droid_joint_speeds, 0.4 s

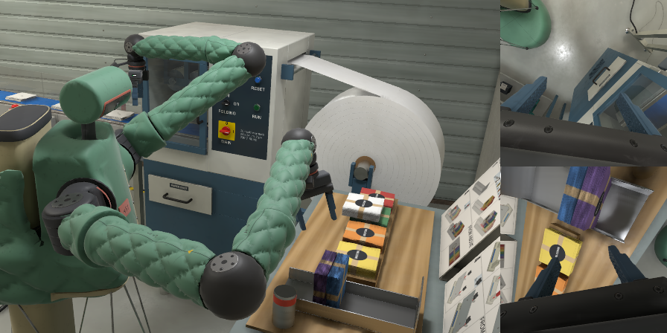R joints 103 47 -82 120 86 -103 -30, 688 -179 197, 30 -15 -94, -94 -21 -27, 75. L joints 123 12 57 132 50 86 28, 80 649 283, 0 0 -100, 0 100 0, 110. Torso joints 518. Base. Camera 452 -1373 837, 4 92 -38, 100 -3 4

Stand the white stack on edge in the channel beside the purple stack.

[0.13, -0.38, -0.18, 0.01, -0.38, 0.00, -1.01, 0.32, 0.00, 0.00, 0.00, 0.00, 0.00, 0.00, 0.00, 0.00, 0.001, 0.000, 0.000, 0.000]
